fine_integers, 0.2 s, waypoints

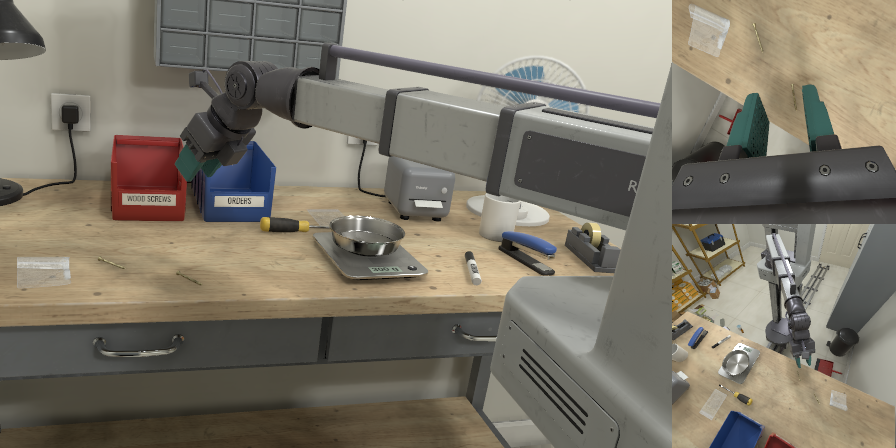R 651 474 204, 46 38 -80, 64 -77 0, 34. Base. Camera -409 556 498, 90 -28 -33, -25 -96 11
65121,47443,20411,-26272,-9561,-8656,3435,0,0,0

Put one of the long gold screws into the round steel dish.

65119,47437,17603,-26256,-9555,-8687,3435,-23,4,-1
